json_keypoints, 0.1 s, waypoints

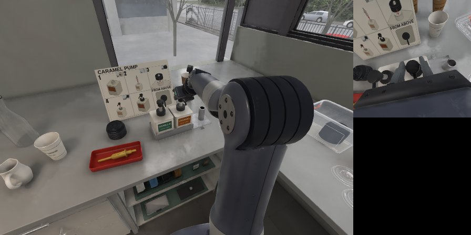R 646 11 192, 69 16 -70, 24 -97 1, 39. Base. Head -10 40. Camera 25 139 590, 75 -13 -64, -17 -98 0
{"arm": {"points": [562.8, -8.5, 276.5, 638.7, 39.6, 191.6, 652.7, -17.9, 192.2]}, "base": [0.0, 0.0, 0.000], "head": [-0.174, 0.699]}

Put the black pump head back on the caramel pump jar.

{"arm": {"points": [562.5, -8.7, 276.0, 636.7, 45.6, 190.9, 654.1, -23.6, 191.8]}, "base": [0.8, -0.2, 0.001], "head": [-0.169, 0.697]}
